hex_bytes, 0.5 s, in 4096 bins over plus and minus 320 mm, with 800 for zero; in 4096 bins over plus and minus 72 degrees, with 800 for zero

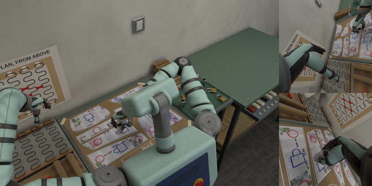R -127 885 774, 1 100 0, -91 1 40, 25, tips 14 20 105, 18 57 105, 3 58 106. L -400 659 642, 0 100 0, -13 0 -99, 81, tips 13 10 103, 18 -89 104, 3 -90 105. Base. Camera 1800, -2 65 76, 100 3 0

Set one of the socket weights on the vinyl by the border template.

B0D90E85F800800800E0F7F87FC7FB8008008008027FF7FA7FE801801800800800000800800800800800800800800800800800800
